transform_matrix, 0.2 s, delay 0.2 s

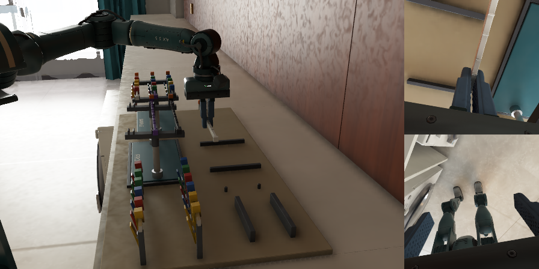R 395 -133 258, 0 0 -100, 0 -100 0, 110. L 321 614 121, 0 1 -100, -72 -70 -1, 5. Base. Camera 878 -189 481, -54 75 -37, 82 58 -2
right matrix: 1.000 -0.002 0.000 0.395 -0.002 -1.000 0.001 -0.133 0.000 -0.001 -1.000 0.258; gripper: 0.110
left matrix: 0.697 -0.717 0.001 0.321 -0.717 -0.697 0.008 0.614 -0.005 -0.007 -1.000 0.121; gripper: 0.005
base: 0.000 0.000 0.000

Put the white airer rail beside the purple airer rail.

left matrix: 0.697 -0.717 -0.001 0.282 -0.717 -0.697 0.002 0.550 -0.002 0.000 -1.000 0.183; gripper: 0.000
